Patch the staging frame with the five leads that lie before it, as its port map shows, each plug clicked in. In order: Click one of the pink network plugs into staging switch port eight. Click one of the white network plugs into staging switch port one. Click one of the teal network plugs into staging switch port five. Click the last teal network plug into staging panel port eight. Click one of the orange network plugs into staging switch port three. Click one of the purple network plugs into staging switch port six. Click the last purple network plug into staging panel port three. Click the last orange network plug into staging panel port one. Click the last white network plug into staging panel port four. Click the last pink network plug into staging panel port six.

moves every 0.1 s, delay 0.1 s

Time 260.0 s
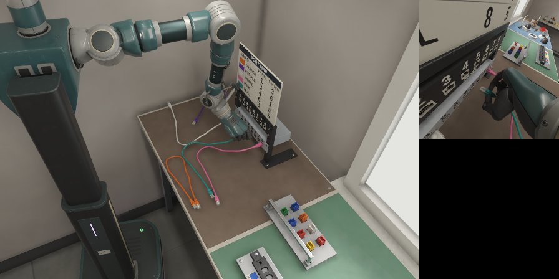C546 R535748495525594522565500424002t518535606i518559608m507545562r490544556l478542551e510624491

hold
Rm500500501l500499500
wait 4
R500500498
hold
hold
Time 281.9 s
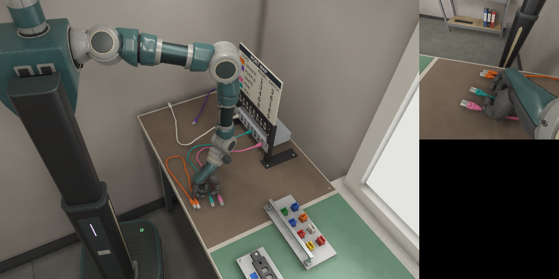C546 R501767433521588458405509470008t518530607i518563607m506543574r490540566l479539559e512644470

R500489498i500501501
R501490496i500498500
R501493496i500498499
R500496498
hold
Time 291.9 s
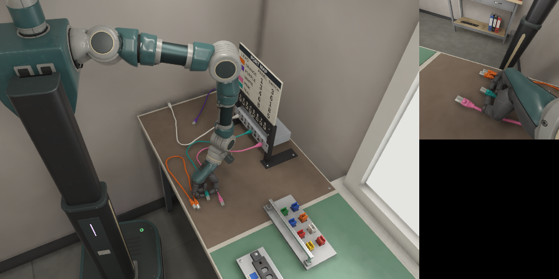C546 R500767435518591463408503461007t518531606i518563608m506544573r490540565l479539559e512644471

Rt500503500i501495500
Rt500502498i500496498r500500499
Rt501511493i502488493m500500497r500500497l500500498
Rt502519488i503482488l501500497
R499500500t502516492i503485492m500500497r500500497
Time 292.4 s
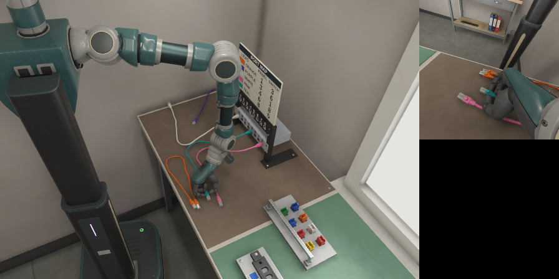C546 R500768435518591463408503461002t518534606i518558607m506544573r490541565l478539559e512644471

Rt501511495i502489495m500500497r500500497l501501497
R499501499t501510495i501490495m500500497
Rt501513493i501488493m500500497r500500497l500500498
R499500500t501512494i501489494m500500497l500500498
R499501501501500500500t501514493i502488493m500500497r500500497l500500498
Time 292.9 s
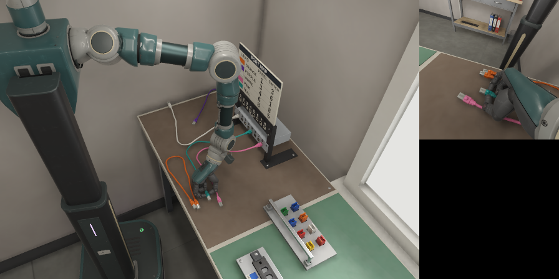C546 R500767435518591463408503461002t518534606i519557608m506544568r491540561l479540555e512644471

Rt502516491i503486491m500500497l500501498
Rt501514493i501487493m500500497r499501498l500501498
Rt502516491i503486492m500501498
Rt502518489i503484490r500501499l500501499
Rt502520488i502482488m500501499r500501499
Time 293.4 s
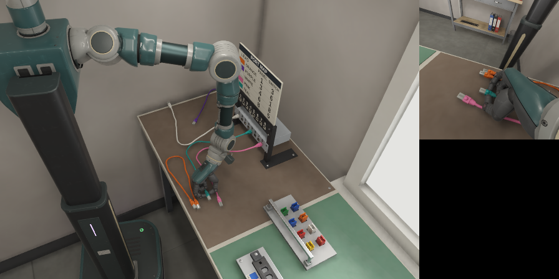C546 R500768435518592464408503461002t518534607i520557608m506544564r490541557l478541552e512644471

Rt502522486i504481487
R499500500r500501499
R499498500r500501499
R499494500
R499486500499499500500t502520488i503482488
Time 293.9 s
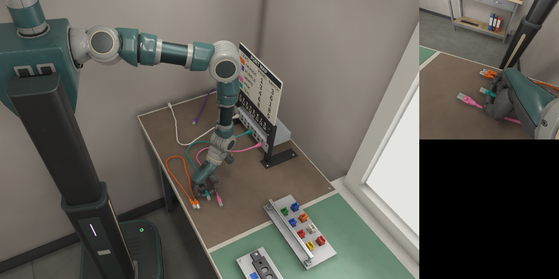C546 R500767435518592464408503461002t518534607i519557608m506545563r490542556l478542551e512644471

R500480500499497500500t502516491i503485491m500500499r499501499l500501499
R502477500497492500500t501511494i502490494
R504477500495488500500
R505477501494484500500l500499500
R506477501494482500500m500500501
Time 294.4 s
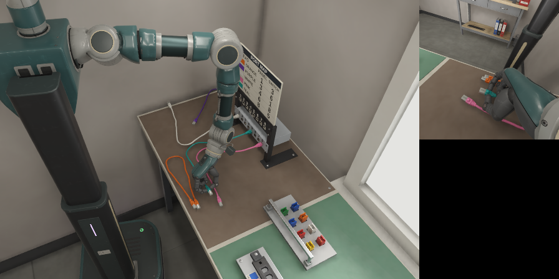C546 R502758435522590463412501452002t518534607i521557608m506545562r489543555l478543550e512636478

R506477502494482500500
R507478503495482499500
R508480506497481499500
R509481509498481499500
R510482511498481500500
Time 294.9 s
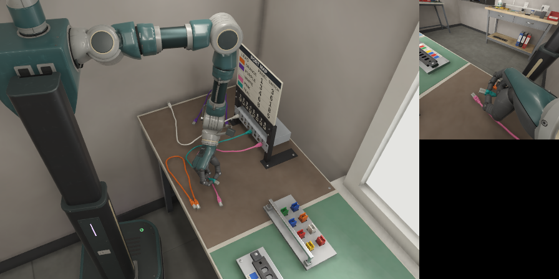C546 R506746437535587464433496426002t518534606i521557608m506545563r489543555l477542550e511628485

R511483512499481500500
R511483512500480500500
R511483512500480499500
R511483512500481499500
R511483512500481500500
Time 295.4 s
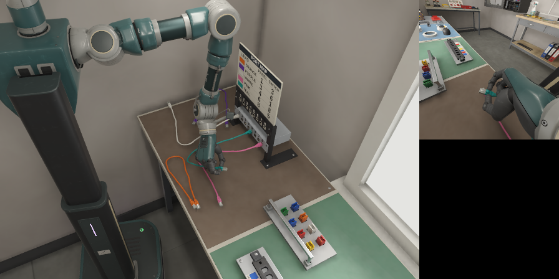C546 R513738444545586478463496407002t518534606i521557608m506545563r489543555l477542550e509620492

R512483511499481500500
R512483511499481500500t502511495i499490494r500500501
R512484513500481499500e492490515
R513485515500480500500e492491513
R515488517500480500500e494490510
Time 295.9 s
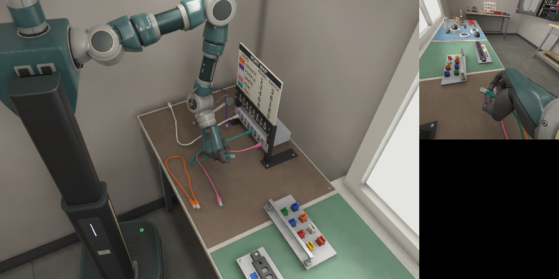C546 R520729451550586494496495400002t518534607i518557608m506545563r489543556l477542550e505614499

R518490520500481500500
R520493523500481500500
R521494525500481501500
R521494525499481501500
R521494525499481501500
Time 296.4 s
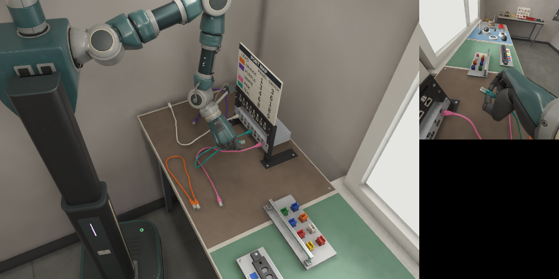C546 R529725463548587511531496405002t518534607i518557608m506545563r489543556l477542550e502609503

R522496525500481500500
R522499524500483500500
R521505520500488500500
R519509515500494501500e506506491
R514510508
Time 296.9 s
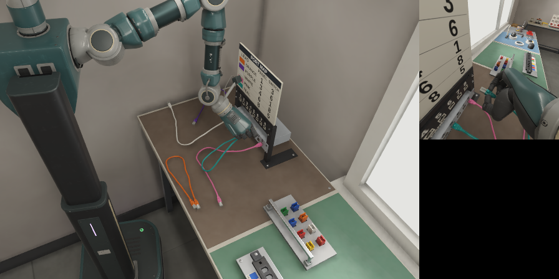C546 R540725477542588524558495418002t518534607i518557608m506545563r489543556l477542550e501607504

R509507504
R504504502
R502502501
hold
R500500500
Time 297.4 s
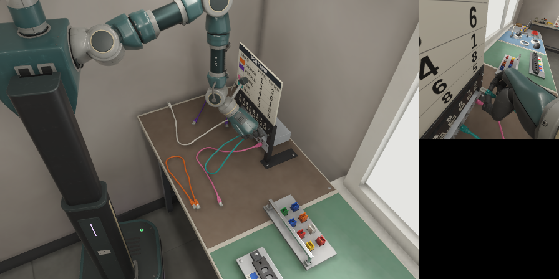C546 R545728480541588525559496419002t518534607i518557608m506545563r489543556l477542550e503610501

hold
hold
hold
R499499499500499500500
R501499500498498500500
R502499501497497500500
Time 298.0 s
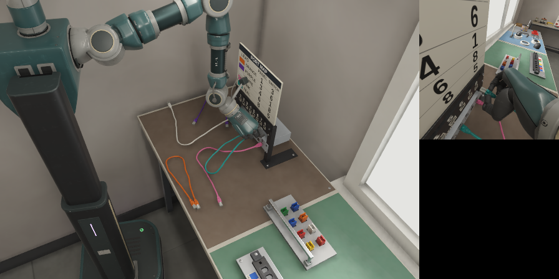C546 R546728480540588525559496420002t518534607i518557608m506545563r489543556l477542550e503610501

R503499502497497500500
R503499502497496501500
R503498502497496501500
R503498501497497501500
R502499501498498500500
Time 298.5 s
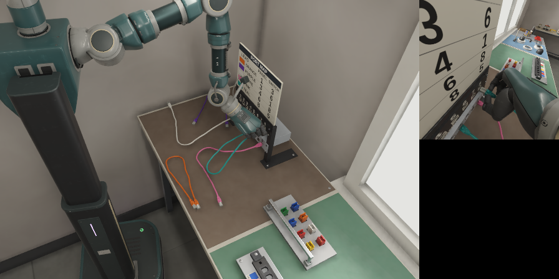C546 R547728481538590522564492424002t518534607i518557608m506545563r489543556l477542550e503610502

hold
R500500499
R501501498
R501502498
R501501498500501500500
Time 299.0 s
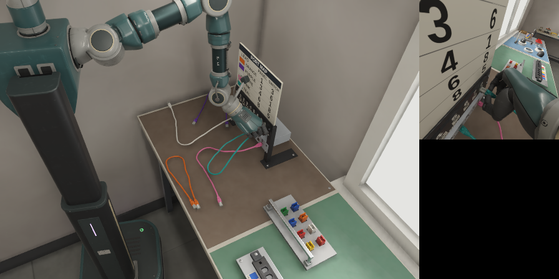C546 R548729481538590521565491425002t518534607i518557608m506545563r489543556l477542550e503610502

R500500499499502502500
R500499500498504503500t502514493i503488494e499498501
R499499501498505504500t502513493i502489494r500500499
R499498502499505504500t501511495e499496500
R498497504500505502500t501512493i497486491
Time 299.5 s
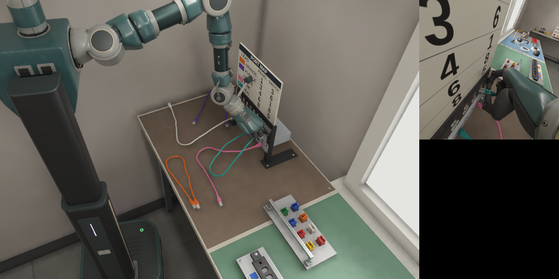C546 R549729480536592517562491422001t518535607i524558609m506545563r490543556l477542550e502609503

R499497503501506499500t502512494i502488493
R500498502t502511494i502489494
R501498502501501498500t502513493i502487492
R501499501501500498500t502511494i502489494
R502499501502499497500t502512493i503488493
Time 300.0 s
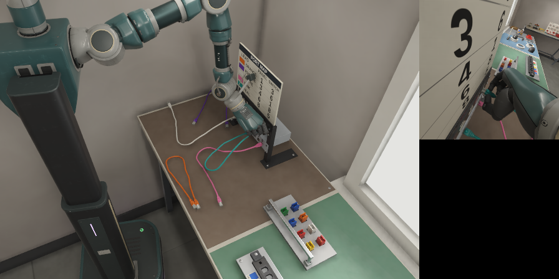C546 R549728482537592516556492418002t518534607i518558609m506545563r490543555l477542550e502608503

R503499502502499497500
R503499502502500497500
R500499501500499500500t500516491i497485489
R500498503499498500500t500517490i496484488
hold
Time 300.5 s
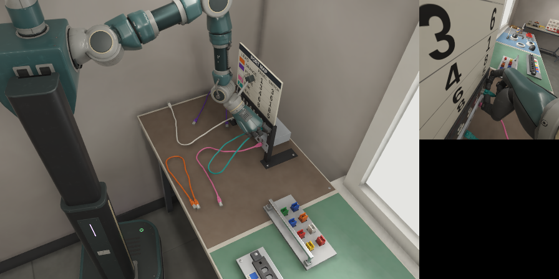C546 R550728482539590518556492417002t518534607i521557609m506545563r490543555l477542550e503609502

Rt503517491i503485490
hold
hold
R498499499t502514492i503487492
Rt502511494i502489494
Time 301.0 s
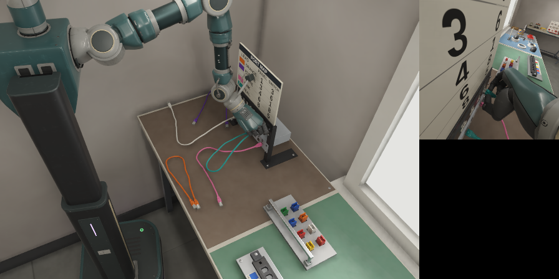C546 R550728483539590518556492418002t518534607i518557608m506545563r490543555l477542550e503609502

hold
R498499500501500499500
R500499501
R502499501
R503498502
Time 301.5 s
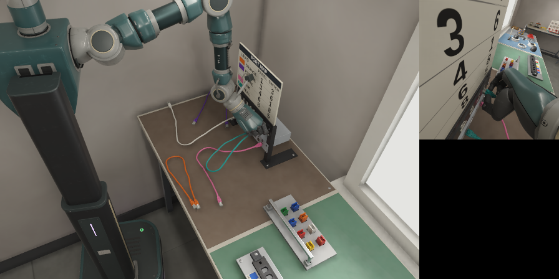C546 R550728483540590518556492418002t518534607i518557608m506545563r490543555l477542550e503609502

R503498502t502514493i503487492
R504499503t502512494i503488493
R505499503t502515492i503486491
R506499504t502517491i501484489
R508498506t502519489i500482487
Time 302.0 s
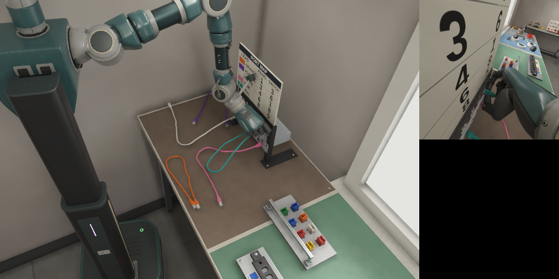C546 R551728483540590518556492417002t518534607i521558609m506545563r490543555l477542550e503609502

R506499505t504520488i503481486
Rt505522486i504479485
R505499504
hold
hold
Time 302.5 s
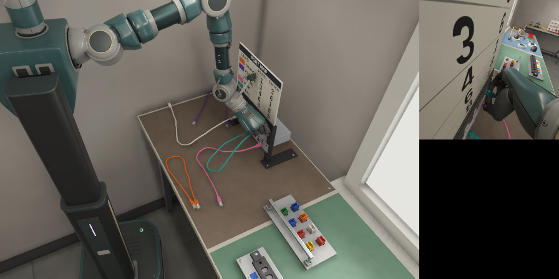C546 R551728483540590518556492417002t516534607i518558608m506545563r490543555l477542550e503609502

hold
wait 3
R503499503
R500499501t504517490i503484490
Rt501506497i501494497
Rt500499500i499500500
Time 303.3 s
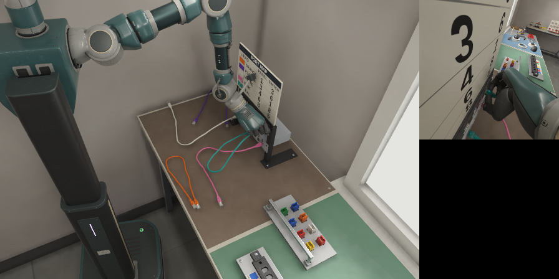C546 R551728483540590518556492418002t517534607i519558608m506545563r490543555l477542550e503609502

Rt499498500i499501500
Rt500498500i500502500
Rt500497500i500502500
Rt500497500i499503500
Rt500499500
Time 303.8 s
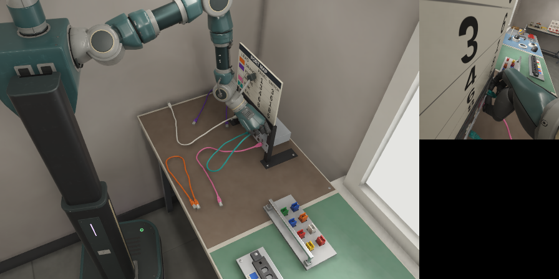C546 R552728484540590519556492418006t516532606i518560608m506545563r490543555l477542550e503609502

R498499499i500502500
R496500497502500500500t500501500
R493500496503500500500i500501500
R491501494504500500500i500501500m500499503r500499502l500499501
R492501494504500500500t501500500m500499507r500498506l500499503
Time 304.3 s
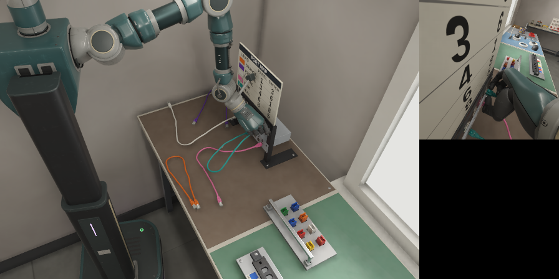C546 R550728483540589521556494418008t516531606i518563608m506545563r490543555l477542550e503609501

R492501494504500500500m500498507r500499504l501498506
R492500495504500500500m500500506r501497504l501500504
Rm500500505r500499505l501500502
R497500498l501500502
Rr500501503
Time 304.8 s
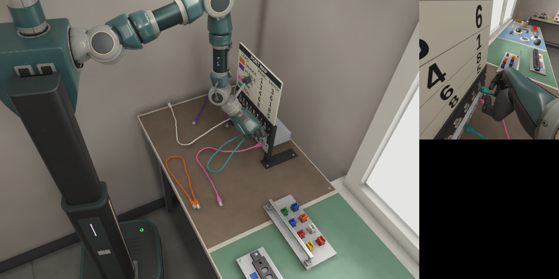C546 R547729481540588526556499417008t517531606i518563608m506543572r490540562l478540556e504608499

Rt500505500i500494500r500500502l501499503
hold
Ri501494499
Ri501494499l500500501
Ri501494500
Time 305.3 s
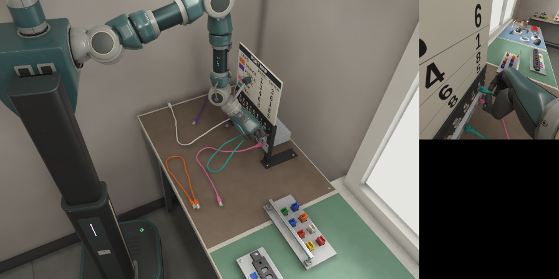C546 R547729481540588526556499417001t517535607i518558608m506543574r490540566l479539559e504609499

Rt501501498i501496498
Rt502511493i503488492m500500498r500500497l500500498
Rt503520488i504481486m500500497l501500497
R500499501t503521487i505480485m500500497r500500497
R502497501i504481486m500500497r500500497l501501497
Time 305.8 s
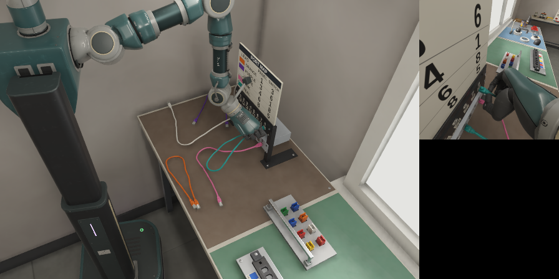C546 R547729481540588526556499417000t518536605i519554607m506543572r490540564l479539558e504609499

R504496502m500500497r500500497
R506497503m500500497r500500497l500500498
R508498505m500500497r500500497l500500498
R509498505
R511498506i504480486m500500497r500501498l500501498
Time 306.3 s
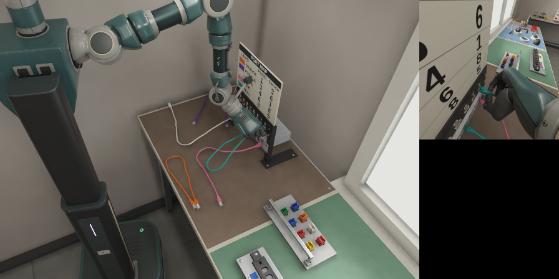C546 R547729481539588526556500417000t517537605i519554608m507544567r490540559l479540553e504609499

R512498507
R513497507
R515497508m500501498r500501499l500501499
R516497509
R517497510
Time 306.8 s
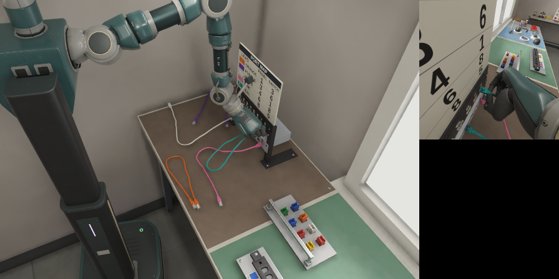C546 R548729482539588526555500417000t516536605i519554607m507544564r490541557l478541552e504609499

R518497510m500501500r499501499
hold
hold
R515497509
R513497507
R510497506
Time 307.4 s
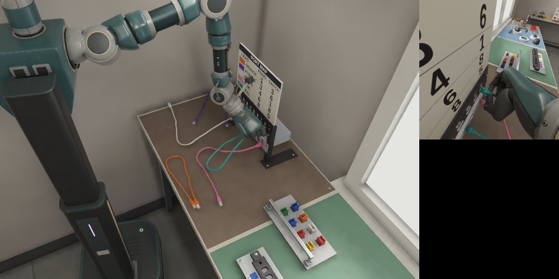C546 R548729482539588526555500417000t516536604i519554607m507545563r490542556l478542551e504609499

R508497505500498499500
R505497503
R503497502
R500498501
R498498500
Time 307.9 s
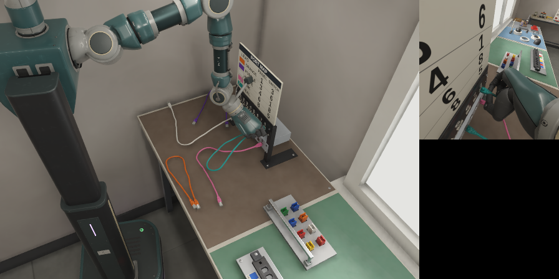C546 R548729482539588526556500417000t516536605i519554607m507545563r490542556l478542551e504609499

R498498500
hold
hold
R498498500
R497498499
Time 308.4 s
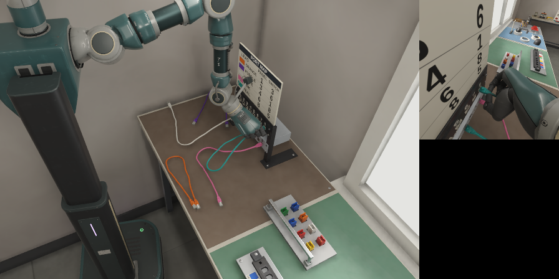C546 R548729481539588526556500417000t517536605i519554608m507545563r490542556l478542551e504609498

R496498499
R496498498
hold
R496499498
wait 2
R498499499
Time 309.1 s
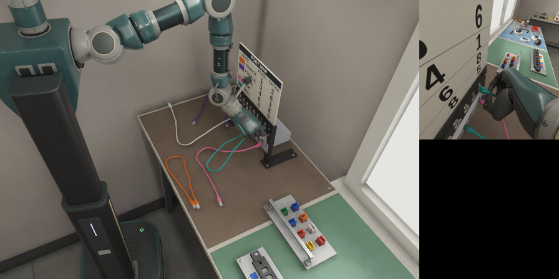C546 R547729481540588527557499418000t517537606i519554608m507545563r490542556l478542551e504608498

hold
R498499499
hold
R499499499
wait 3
Rt503520487r500501500
Rt502514492i503487491m500499503r500500502l500500501
Rt501503498i500499497m500499506r500499506l501499503
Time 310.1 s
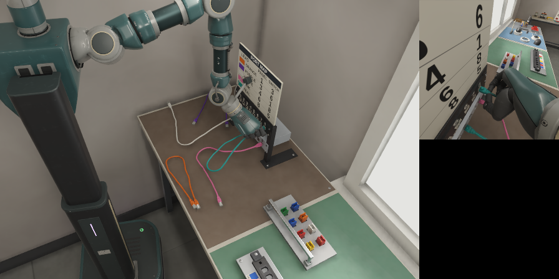C546 R547729481539588526557499418000t517537606i519554608m507545563r490542556l478542551e504608498

Rt500496501i499507500m500499506r500498508l501498505
Rt500495501i499508500m500499508l500499503
Rt500495501i499507500r500499504
Rt500498500i500503500r500500502l500500502
hold
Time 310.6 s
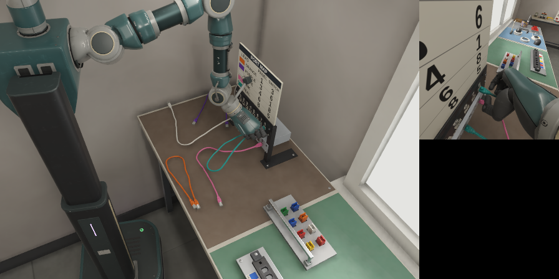C546 R547729481539588527557499418007t517531607i518563608m507543574r490540565l478540556e504608498

R498498499i500499500
R493490496l500500502
R487482492500501500500
R480478484500505500500
R475478478500511501500l501499501
R473482475500516501500
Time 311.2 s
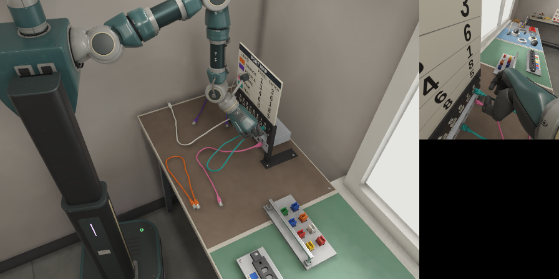C546 R543723478540588526554500416006t517531606i518562608m507543574r490540566l478540559e502603500

R474487475500519501500
R476492475500520502500e494494507
R477496477500520502500e495498507
R476502480500520501500e499503505
R476507482500520501500
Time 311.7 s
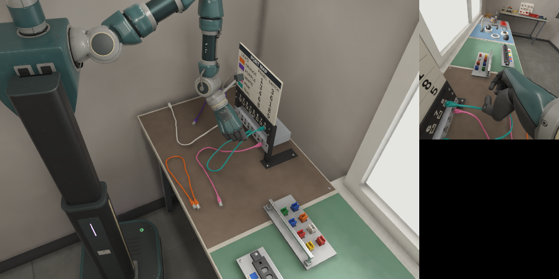C546 R530717464544589510521500402006t517531606i518562608m507543574r490540566l479539560e498598503

R477512483500520501500
R477515485500520500500
R477516485500521500500
R477516485500520500500
R477516485500520501500
